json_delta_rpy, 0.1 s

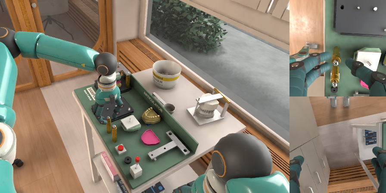R 436 -55 1081, 0 0 -100, 0 100 0, 126, tips 0 -75 146, 12 74 147, -12 74 147. L 381 410 961, 1 0 -100, 99 16 1, 28, tips 0 23 146, 12 -22 146, -12 -22 146. Camera 238 -143 1553, 35 68 -65, 91 -40 7

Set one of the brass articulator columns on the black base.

{"left": {"position": {"x": 0.0, "y": 0.1, "z": -4.4}}}
